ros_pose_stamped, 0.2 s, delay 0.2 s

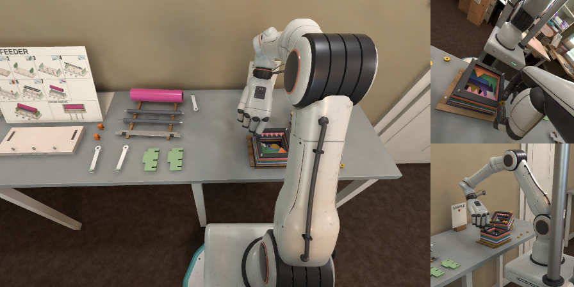R 519 -2 861, 1 1 -100, -97 23 0, 5, tips 24 48 154, 25 86 155, 9 62 95, -14 59 85, -31 58 77. Base. Head 0 54. Camera 14 156 1473, 58 0 -81, 0 -100 0
pose: {position: {x: 0.5188, y: -0.0024, z: 0.8609}, orientation: {x: -0.619, y: 0.785, z: 0.001, w: 0.005}}
gripper: {position: 0.0048}
thumb: {thumb_x: 0.0241, thumb_y: 0.0478, thumb_z: 0.1539}
index: {index_x: 0.0253, index_y: 0.0856, index_z: 0.1554}
middle: {middle_x: 0.0093, middle_y: 0.0623, middle_z: 0.0955}
ring: {ring_x: -0.0140, ring_y: 0.0590, ring_z: 0.0851}
little: {little_x: -0.0313, little_y: 0.0576, little_z: 0.0772}
base: {forward: 0.0000, left: 0.0000, turn_left: 0.000}
head: {pan: -0.001, tilt: 0.949}

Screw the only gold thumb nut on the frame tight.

pose: {position: {x: 0.5157, y: -0.0015, z: 0.8610}, orientation: {x: -0.901, y: 0.433, z: -0.002, w: 0.001}}
thumb: {thumb_x: 0.0246, thumb_y: 0.0481, thumb_z: 0.1540}
index: {index_x: 0.0247, index_y: 0.0859, index_z: 0.1553}
middle: {middle_x: 0.0093, middle_y: 0.0623, middle_z: 0.0985}
ring: {ring_x: -0.0140, ring_y: 0.0580, ring_z: 0.0881}
little: {little_x: -0.0303, little_y: 0.0576, little_z: 0.0792}
base: {forward: -0.0001, left: 0.0000, turn_left: 0.000}
